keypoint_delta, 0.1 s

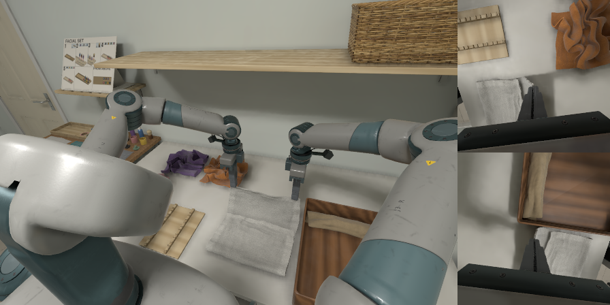R 213 599 595, 0 100 -1, -37 -1 -93, 3. L -19 599 682, 0 100 -1, 37 1 93, 2. Base. Camera 1533, -4 54 84, 100 7 0

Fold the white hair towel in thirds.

R482481458507498517510502525 L484481458506498518509501526 B500500500
